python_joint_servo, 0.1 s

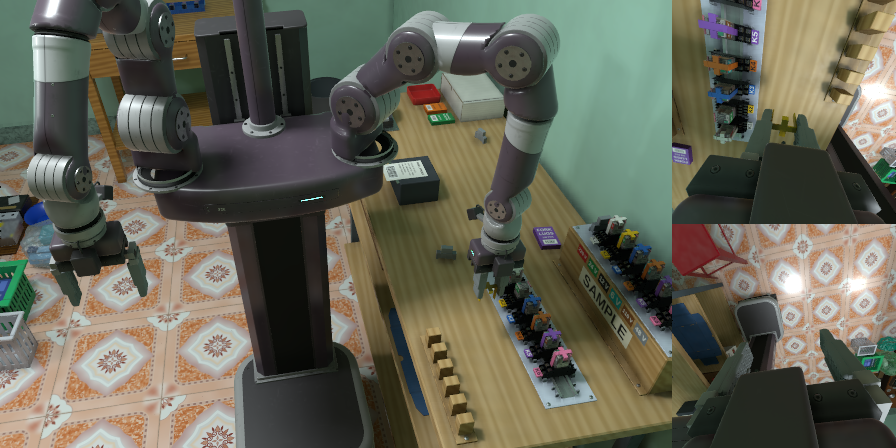R joints 20 -10 42 115 0 33 -20, 306 -278 324, 0 0 -100, 0 -100 0, 94. L joints 49 41 27 114 -14 -2 -35, 250 406 128, 1 -1 -100, 0 -100 1, 33. Torso joints 857. Base. Camera 985 2 985, -75 10 -65, 16 99 -3
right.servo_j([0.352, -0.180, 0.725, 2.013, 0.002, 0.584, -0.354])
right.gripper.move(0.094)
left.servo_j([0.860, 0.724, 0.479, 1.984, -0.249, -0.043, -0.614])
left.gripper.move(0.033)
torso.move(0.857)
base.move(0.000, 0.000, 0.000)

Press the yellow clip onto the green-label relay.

right.servo_j([0.352, -0.180, 0.726, 2.014, -0.001, 0.583, -0.351])
left.servo_j([1.000, 0.911, 0.139, 2.103, -0.288, -0.009, -0.713])
left.gripper.move(0.023)
